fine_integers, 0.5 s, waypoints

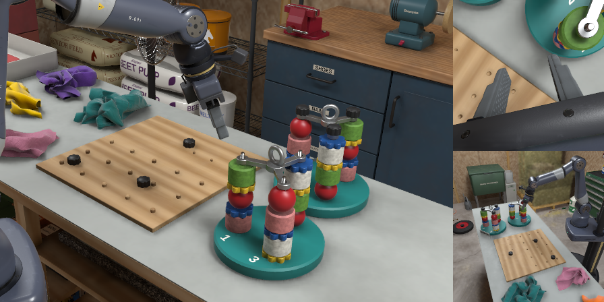R 561 39 225, 32 -10 -94, -26 -96 1, 47. Base. Camera 49 -909 719, 43 78 -45, 88 -47 4
56067,3912,22492,30175,-4042,5148,4676,0,0,0

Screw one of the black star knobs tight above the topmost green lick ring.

51859,12045,17913,30013,10775,2989,4676,-6,11,1
